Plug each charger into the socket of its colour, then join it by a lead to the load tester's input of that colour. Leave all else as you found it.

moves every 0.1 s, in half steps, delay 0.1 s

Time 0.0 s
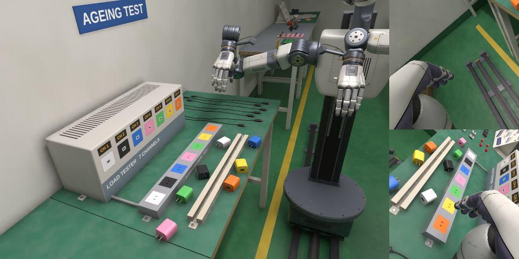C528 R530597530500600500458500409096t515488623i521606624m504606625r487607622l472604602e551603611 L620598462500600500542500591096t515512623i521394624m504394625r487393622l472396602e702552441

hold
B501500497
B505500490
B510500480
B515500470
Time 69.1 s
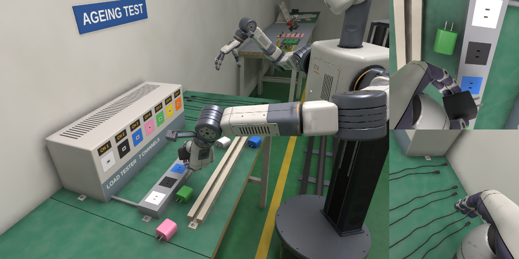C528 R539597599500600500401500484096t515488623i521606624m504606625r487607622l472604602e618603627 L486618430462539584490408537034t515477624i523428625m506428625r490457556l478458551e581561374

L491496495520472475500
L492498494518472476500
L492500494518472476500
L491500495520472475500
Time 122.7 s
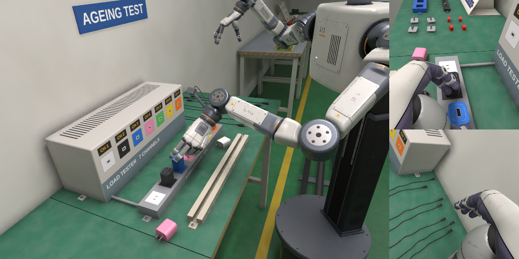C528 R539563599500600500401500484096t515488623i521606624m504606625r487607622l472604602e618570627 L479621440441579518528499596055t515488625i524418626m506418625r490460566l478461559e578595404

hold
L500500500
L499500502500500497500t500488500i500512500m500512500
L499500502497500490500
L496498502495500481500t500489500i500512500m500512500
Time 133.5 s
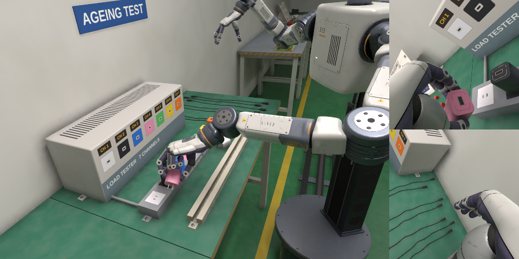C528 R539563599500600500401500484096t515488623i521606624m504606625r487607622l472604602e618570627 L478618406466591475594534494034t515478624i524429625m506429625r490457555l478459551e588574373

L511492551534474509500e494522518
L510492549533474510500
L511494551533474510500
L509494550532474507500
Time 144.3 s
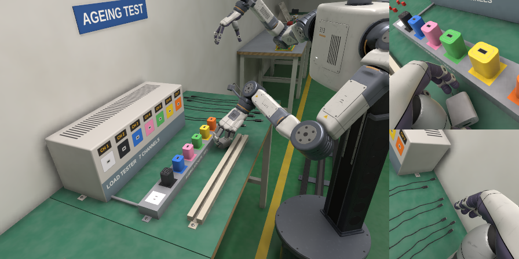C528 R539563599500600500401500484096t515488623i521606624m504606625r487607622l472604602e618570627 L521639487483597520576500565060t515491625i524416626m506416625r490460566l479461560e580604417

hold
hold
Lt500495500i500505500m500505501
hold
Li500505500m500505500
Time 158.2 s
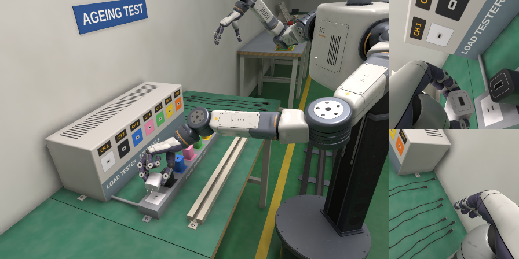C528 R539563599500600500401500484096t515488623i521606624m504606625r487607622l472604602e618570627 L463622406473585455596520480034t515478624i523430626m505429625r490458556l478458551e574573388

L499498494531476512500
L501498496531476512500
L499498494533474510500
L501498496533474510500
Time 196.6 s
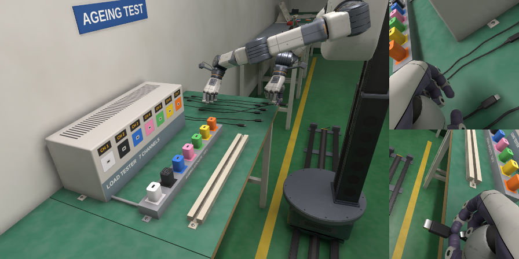C528 R589629538509599491433500426000t516538607i520552608m507545563r490543556l478542551e628601636 L508638574489599505542500591009t517470606i518436608m506457574r490460566l479461560e562562527

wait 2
L489520511500494500500
L476540521501490498500
L476554524501488498500
L481552518502490501500
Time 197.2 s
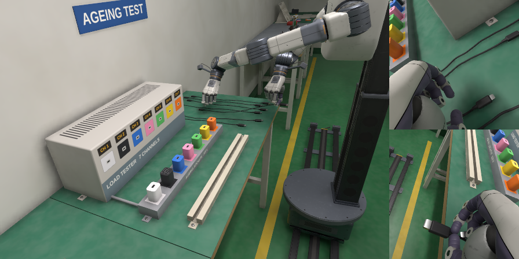C528 R590629537509599491433500426000t516538607i520552608m507545563r490543556l478542551e628601636 L506641576489599505539500592009t517470606i518436608m506457574r490460566l479461560e565564533

L491544508
L497530500
L498516499
hold
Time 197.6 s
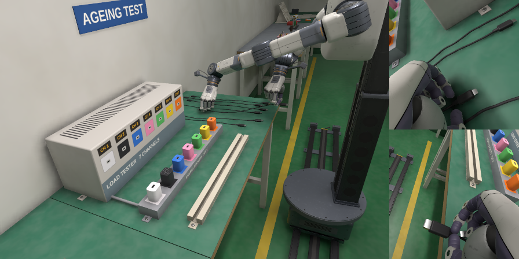C528 R590629538509599491433500426000t516538607i520552608m507545563r490543556l478542551e628601636 L504650578489599505535499594009t517470606i518436608m506457574r490460566l479461560e573569546

hold
hold
hold
Li500500501
Lt501501501
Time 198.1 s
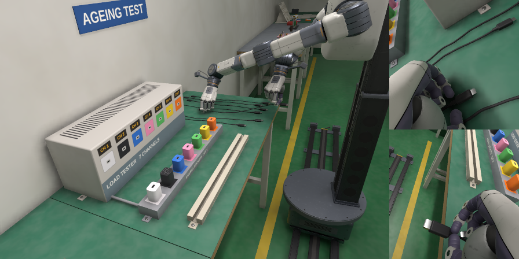C528 R590629538509599491433500426000t516538607i520552608m507545563r490543556l478542551e628601636 L504650578488599505535499594009t517470606i518436607m506457574r490460566l479461560e574570547

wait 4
Lt501497501i500503501
Lt500495500i500505500
hold
L500504500498500499500i501505500
Li500505500
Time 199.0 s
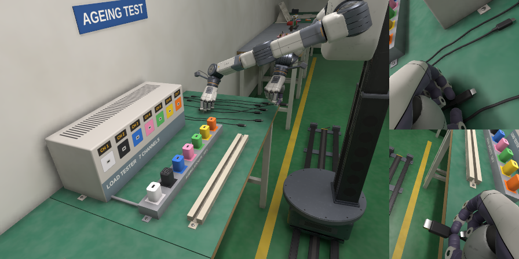C528 R590629538509599491433500426000t516538607i520552608m507545563r490543556l478542551e628601636 L504650578488599505535499594004t517468606i518439608m506457574r490460566l479461560e574570547

Lt500498500
L501504498t500503500i500505500
Li500505500
hold
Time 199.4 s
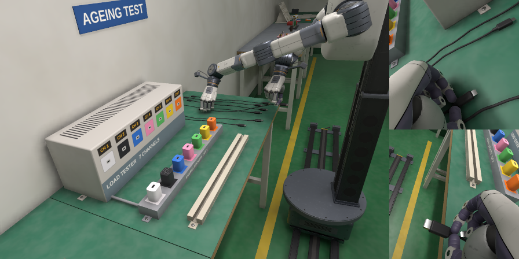C528 R590629538509599491433500426000t516538607i520552608m507545563r490543556l478542551e628601636 L504650578489599504535500594000t517466606i519444608m506457574r490460566l479461560e575570549

Li500504500
Li500504500
hold
Li500504499
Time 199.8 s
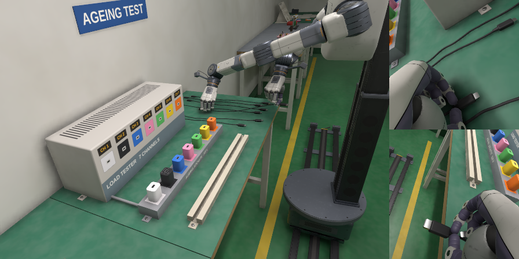C528 R590629538509599491433500426000t516538607i520552608m507545563r490543556l478542551e628601636 L504650578489599504535500594001t517468606i519449607m506457574r490460566l479461560e574570548

Lt501493498i501505497m500500499r500500499l500500499
Lt502484493i503512491m500500497r500500497l500500497
Lt503478488i504517485
Li504517487m500500497r500500497
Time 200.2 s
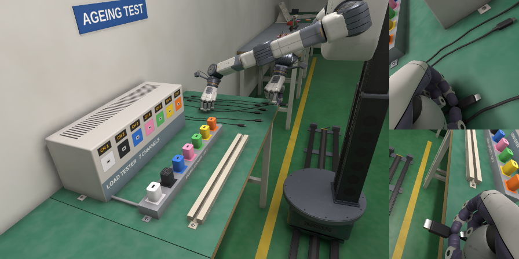C528 R590629538509599491433500426000t516538607i520552608m507545563r490543556l478542551e628601636 L504651578489599504535500594000t518466606i520451607m506457573r490460565l479461559e574570548

Lt503480488i505518485m500500497r500500497l501499498
Lt503479488i505519485m500500497l501499498
Lt503478487i505520484m500500497r500500497l501499498
Lt503478486i505520483m500500497r500500497l500500498
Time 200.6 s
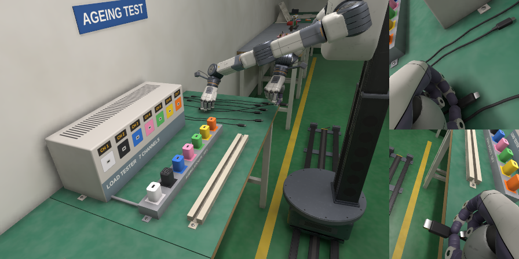C528 R590629538509599491433500426000t516538607i520552608m507545563r490543556l478542551e628601636 L504650578489599504535500594000t517465606i519451607m506457569r490460562l479460556e574570548

hold
Lt503477485i505521482m500500497r500499497l500500498
R498488506505498504500 L500498497
R493472515507496508500 L500488497
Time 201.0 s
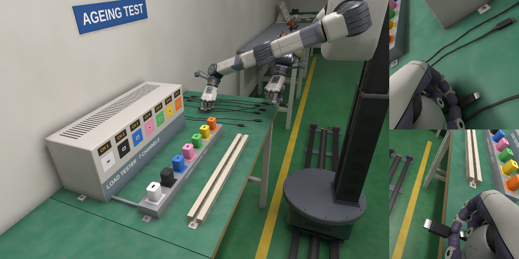C528 R590629538509599491433500426000t516538607i520552608m507545563r490543556l478542551e628601636 L504650578489599504535500594000t517465606i520451608m507456566r490460559l479460553e574570548

R489454524510492513500 L498472499m500499498r500499499l500499498
R487442533512490517500 L498454499
R488434539514488518500 L500430500
R486430540514486521500 L500410500m500499499r499499499
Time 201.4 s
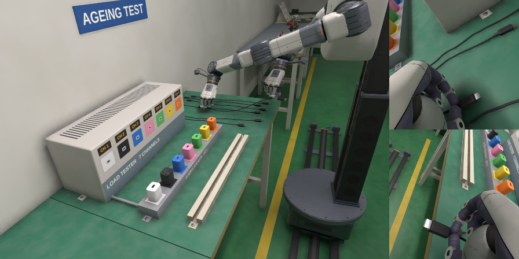C528 R588622542501600498437499423000t516538607i520552608m507545563r490543556l478542551e624597639 L504646578489599504535500594000t517465607i520451608m507456564r490459557l478459551e570567543

R485428542514486521500 L504394495500504500500
R485428542514486521500 L509388489500510500500
R485430542515488520500 L514384483500516500500
R486430540517488521500 L519384479501522498500
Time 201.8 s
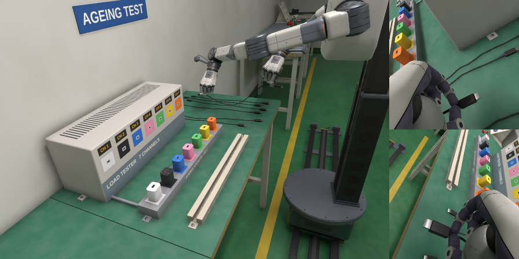C528 R584608551487599506444497417000t516538607i520552608m507545563r490543556l478542551e618589644 L504626577488599505538500592000t517465607i520451608m507455563r490458556l478459551e562558530

R486432537515488520500 L521384476501524498500
R486438535514488518500 L521388476498524499500e482438432
R489450530512490514500 L519404479498520499500e488444447
R492462524509492512500 L515426484498516499500e492452461
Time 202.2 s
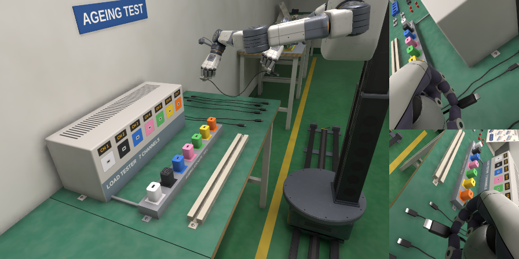C528 R581594558473595514451499413000t516538607i520552608m507545563r490543556l478542551e613580649 L508604573489599507551500586000t517465607i520451608m507455563r490458556l478459551e556547515

R496478515 L507456491500510500500e497476475
R498490506
hold
L500502500
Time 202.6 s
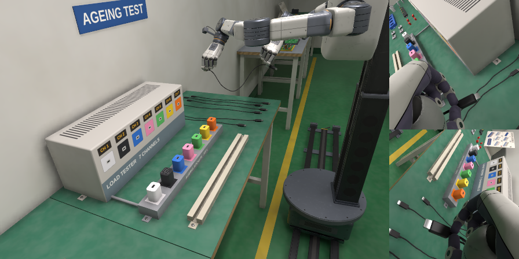C528 R580589562467593516455500411000t516538607i520552608m507545563r490543556l478542551e611575651 L510593571489599507558500581000t517465607i520451608m507455563r490458556l478459551e556540509

hold
hold
hold
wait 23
B501501500
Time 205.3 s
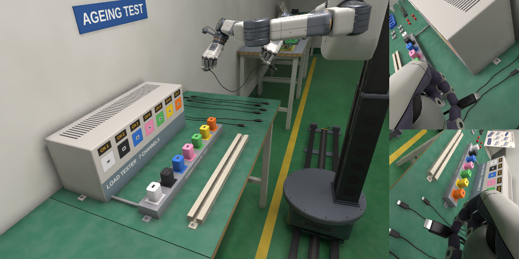C528 R580589562467593516455500411000t516538607i520552608m507545563r490543556l478542551e611575651 L510593571490599507558500581000t517464607i520451608m507455563r490458556l478459551e556540509

B501506501
B501513503
B502521504
B503528505
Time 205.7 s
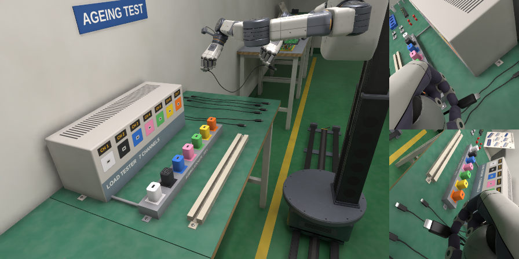C528 R578589559467593516455499411000t516538607i520552608m507545563r490543556l478542551e610575649 L509593567489599507558501582000t517464607i520451608m507455563r490458556l478459551e555540507

B505536507
B506542508
B506549509
B507554510
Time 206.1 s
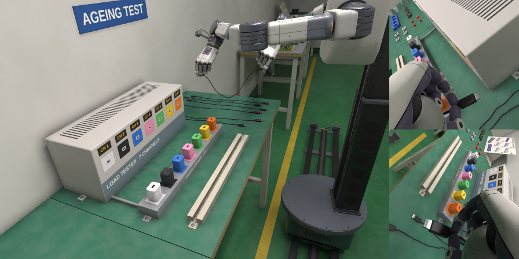C528 R571589542467593515457500410000t516538607i520552608m507545563r490543556l478542551e602575634 L501593549489599507556500583000t517464607i520451608m507455563r490458556l478459551e549540491

R501500496502500501500 B508558511
R498500496 B509562511
B511566512
B512568513
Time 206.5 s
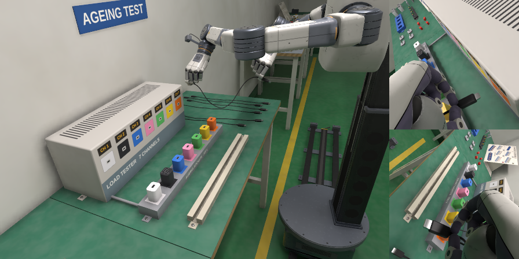C528 R560589514466593515460500408000t516538607i520552608m507545563r490543556l478542551e588575609 L490593519489599507553500585000t517464607i520451608m507455563r490458556l478459551e540540465

B512569513
B513570513
B514570513
B515570514
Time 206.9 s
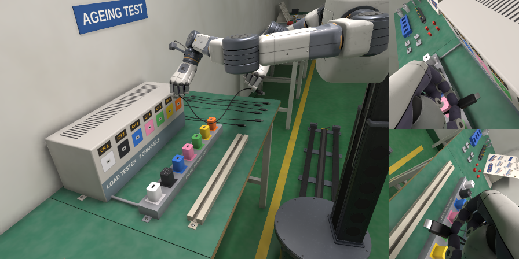C528 R547589483465593514464500407000t516538607i520552608m507545563r490543556l478542551e572575579 L477593485489599506550500587000t517464607i520451608m507455563r490458556l478459551e530540432

B515568513
B515565513
B515561512
B514558511
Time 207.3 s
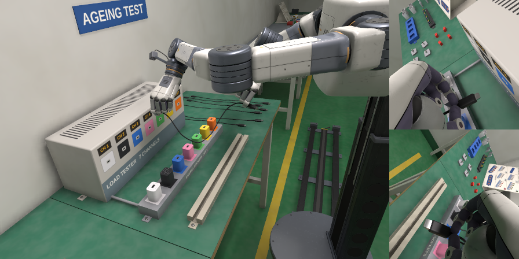C528 R534589452465593512467500405000t516538607i520552608m507545563r490543556l478542551e555575548 L464593451489599506546500589000t517464607i520451608m507455563r490458556l478459551e519540401

B513553510
B513547509
L500500503498500499500 B512541508
B510535507
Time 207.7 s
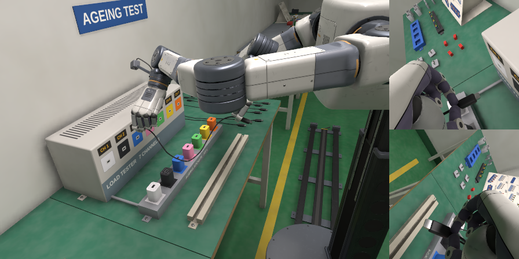C528 R525589428465593511470500405000t516538607i520552608m507545563r490543556l478542551e543575524 L455593425489599506544500590000t517464607i520451608m507455563r490458556l478459551e511540375

B508528505
B506521504
B504513503
B502506501
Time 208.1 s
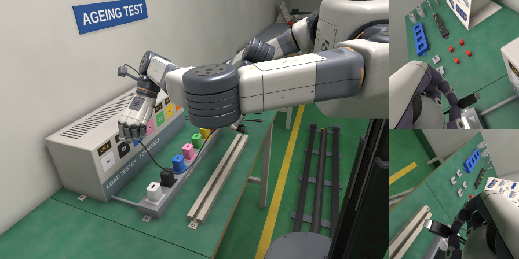C528 R520589416465593511472500404000t516538607i520552608m507545563r490543556l478542551e536575511 L450593412489599505542500591000t517464607i520451608m507455563r490458556l478459551e507540362

hold
hold
L502498501
hold
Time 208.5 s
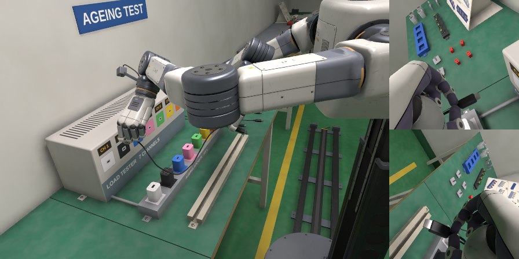C528 R520589416464593511472500404000t516538607i520552608m507545563r490543556l478542551e535575509 L450593412489599505542500591000t517464607i520451608m507455563r490458556l478459551e506540360

hold
hold
hold
hold
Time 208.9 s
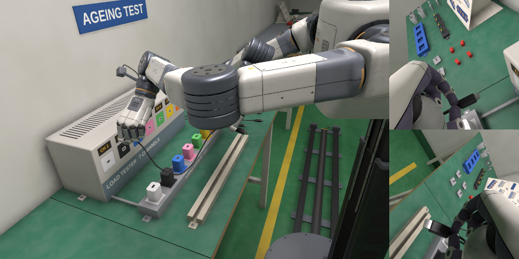C528 R520589415464593511472500404000t516538607i520552608m507545563r490543556l478542551e535575509 L450593412489599505542500591000t517464607i520451608m507455563r490458556l478459551e506540360

hold
hold
hold
R490504497503500510500 L497508500
R478510493507500521500 L495514503502500501500
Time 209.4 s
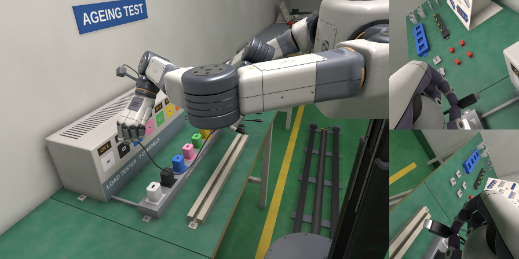C528 R520589415464593511472500404000t516538607i520552608m507545563r490543556l478542551e535575509 L450593412489599505542500591000t517464607i520451608m507455563r490458556l478459551e506540360

R466516488509500530500 L492522504
R458518485512500537500 L490526503502500504500
R455520485512500540500 L489530501
R453522486511500541500 L488534503502500504500
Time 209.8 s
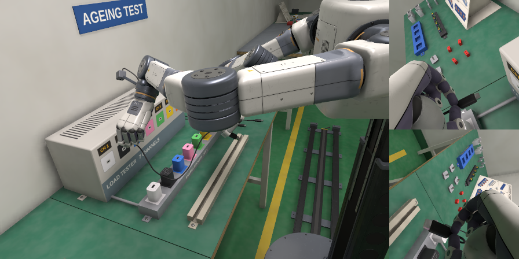C528 R514591414448584516471500404000t516538607i520552608m507545563r490543556l478542551e534575507 L449597412488599506542500591000t517464607i520451608m507455563r490458556l478459551e506542361

R453522486511498541500 L486536505502500504500
R453522486511498541500t503513493i502488492 L486538505502500504500
R454522484511500541500 L485538503502500504500
R453524486512500540500 L486536505502500504500
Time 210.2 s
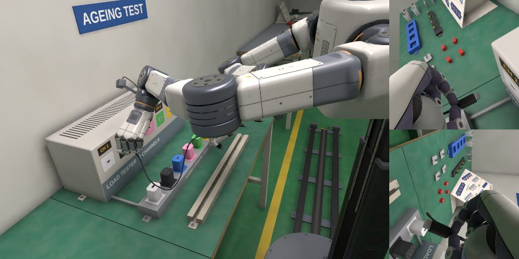C528 R503595411427565521472500404000t516538607i520552608m507545563r490543556l478542551e533575505 L446604413486599507542500591000t517464607i520451608m507455563r490458556l478459551e506546363

R453524486512500540500 L489534504502500504500
R453524486512500543500e496502482 L489534504
R453524486512498543500t503512493i502489492 L490530503
R451526487512498540500 L493528502e501506508
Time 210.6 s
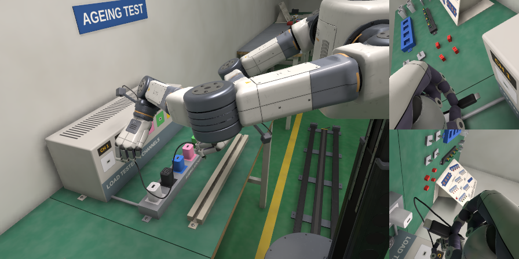C528 R493598408413541526471500404000t516538607i519552609m507545563r490543556l478542551e533577501 L443611414483598508542500591000t517464607i520451608m507455563r490458556l478459551e507550365

R446540491510500536500 L496526502
R444554497510500533500 L496522502502500501500
R452560503506500522500t503513493i502488492 L496520502
R465556508503498510500t503515491i503486490 L496516502
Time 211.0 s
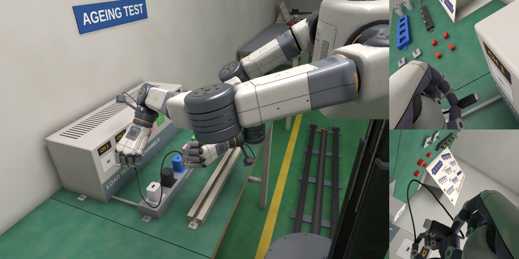C528 R483605407405516528472500404000t516538607i520552608m507545563r490543556l478542551e534579497 L442616414483598508542500591000t517464607i520451608m507455563r490458556l478459551e507552366

R481536508t503517489i503484488 L499510502
hold
Rt503513492i503488491
Rt503512493i502489492
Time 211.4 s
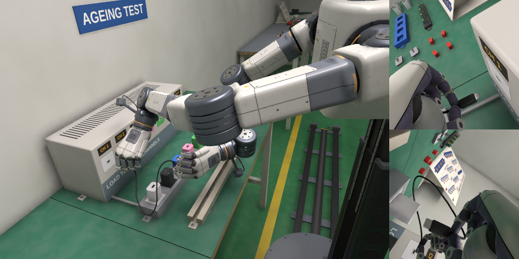C528 R478612408405511528472500404000t516538607i519552608m507545563r490543556l478542551e535582497 L442618415483598508542500591000t517464607i520451608m507455563r490458556l478459551e507553367

hold
hold
hold
hold
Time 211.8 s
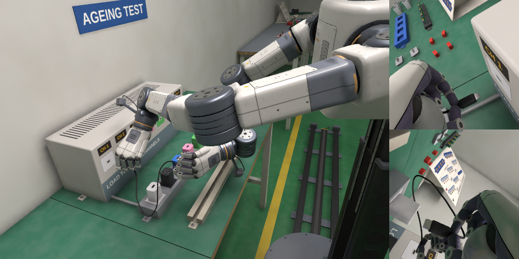C528 R478612408405511527472500404000t516538607i520552608m507545563r490543556l478542551e535582497 L442618415483598509542500591000t517464607i520451608m507455563r490458556l478459551e507553367

hold
L486498502497496495500
L472498503492492491500
L467496507491492488500
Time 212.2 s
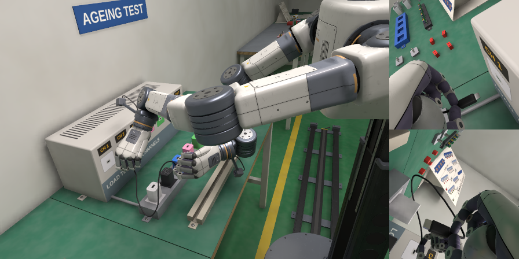C528 R478612408405511527472500404000t516538607i520552608m507545563r490543556l478542551e535582497 L441618414484598508541500591000t517464607i520451608m507455563r490458556l478459551e507553368

L468498508493492489500
L475496506
L481498505497498498500
L490498503
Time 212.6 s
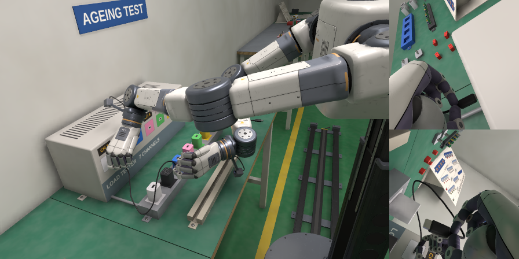C528 R478612408405511528472500404000t516538607i520552608m507545563r490543556l478542551e535582497 L435618416491600503537501593000t517464607i520451608m507455563r490458556l478459551e507553380

hold
hold
L496500502
L492500504502500501500
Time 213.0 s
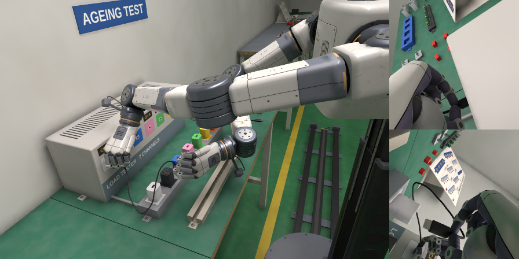C528 R478612408405511527472500404000t516538607i520552608m507545563r490543556l478542551e535582497 L434617416491600502537502593000t517464607i520451608m507455563r490458556l478459551e507553383

L491500505
L489500507
L487500510500502500500
L483498512
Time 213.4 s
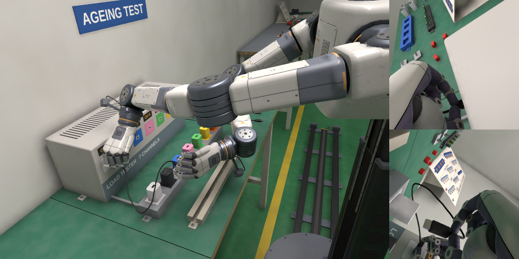C528 R478612408405511527472500404000t516538607i520552608m507545563r490543556l478542551e535582497 L433618416490600502537501593000t517464607i519451608m507455563r490458556l478459551e508553385

R499502502 L480498515502504501500
L479498517
hold
hold
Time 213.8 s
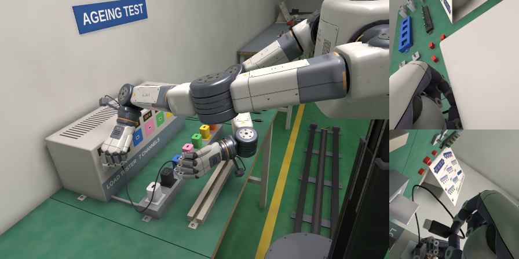C528 R479612407404511527472500404000t516538607i520552608m507545563r490543556l478542551e535582497 L432617417491600503538501593000t516464607i519451608m507455563r490458556l478459551e508553388

Lt505476484r500499499
hold
hold
L489500507500502500500t505479486i505519483m500501501r500500501l500500501
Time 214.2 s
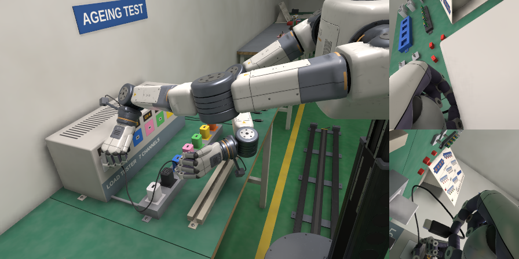C528 R479612407404511527472500404000t516538607i520552608m507545563r490543556l478542551e535582497 L432617417490600503538501593000t516464607i519450609m507455563r490457556l478459551e508553388

L500500500t503489493i502507492m500502503r500501504l501502502
L501502498t502502498i499491498m500500506r500502508l501502505
Lt501507501i498485499m500501507r500502505l501502507
Lt501509502i498485500l500501506
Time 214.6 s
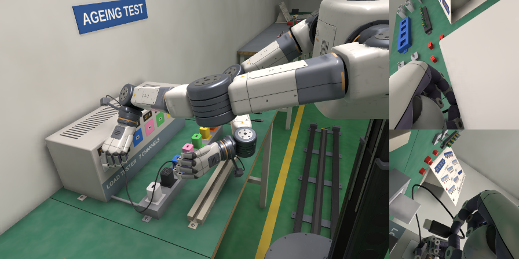C528 R478612408405512528472500404000t516538607i520552608m507545563r490543556l478542551e535582497 L432618418490599503539501592000t517464605i519446607m507456567r490459561l479461554e507553385

R498498499500502500500 L501494498t501509503m500500502r500500502
R480494497500506503500e493492487 L503476500t501503500i500498501m499500504r500500502
R461490495500508503500e490488477 L505454494t500500499l500500501
R448490495500512503500e489488471 L512438479500498500500r500500502
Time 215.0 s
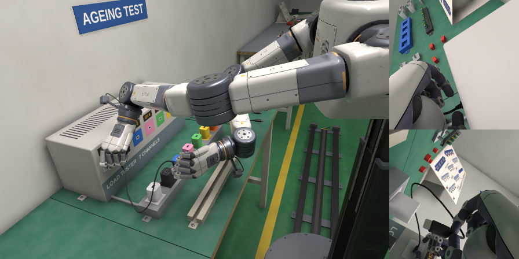C528 R476612408405510530470500405000t516538607i520552608m507545563r490543556l478542551e535581496 L432615417490600503538501592012t518472608i518434608m506456572r490459564l478461559e507552384

R447494494500512503500 L519438456500496500500t500499499i500501500r500500502e491460427
R447502494502512504500 L527448430502492501500
R449508493502512504500e506512464 L532464411502490501500
R454514494502510501500e516526467 L532472401503488500500
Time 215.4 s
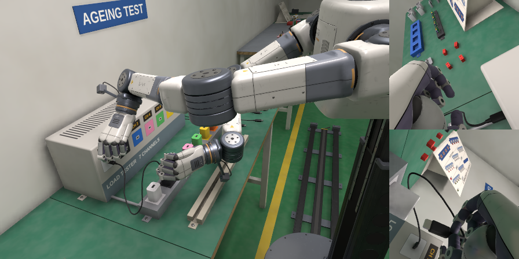C528 R466611407408508537463500407000t516538607i520552608m507545563r490543556l478542551e533580489 L436603407489599503535501594010t518471606i518435608m506457574r490460566l478461559e505545371

R462514496502508501500e521530470 L533474399501488498500
R478510498t503513493i502488492e514520483 L534472402500488500500
Rt503514492i502487491 L532474408502490501500
L525478423502490501500
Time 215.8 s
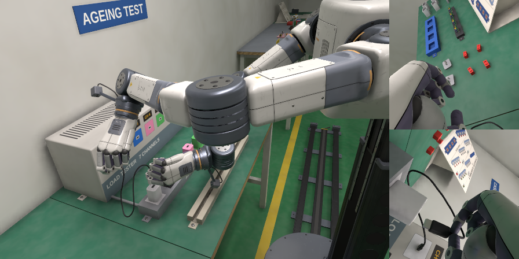C528 R459613406409507542458500409000t516538607i519552608m507545563r490543556l478542551e536584484 L443598388488599503528501596010t518471606i518435608m506457574r490459566l478461559e508543351

R500500500t503512493i503488492 L518484441
Ri502489492 L510492467
hold
R500500500
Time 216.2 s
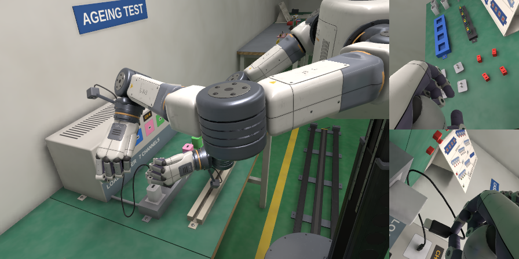C528 R459613406409507542458500409000t516538607i519552608m507545563r490543556l478542551e536585484 L446595378488599503524500597010t518471606i518435608m506457574r490459566l478461559e512541339

L499500502500498500500
L500500500
hold
R498502496498502503500
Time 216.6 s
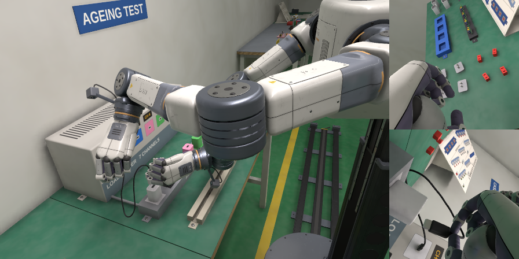C528 R459613406409507542458500409000t516538607i520552608m507545563r490543556l478542551e536585484 L446595378488599503523500597010t518471606i518435608m506457574r490459566l478461559e512541339

R496504492491502508500e512516484
R497510490490502510500e519524479
R499514492494502508500e521526483
R499514494496500505500e515518487
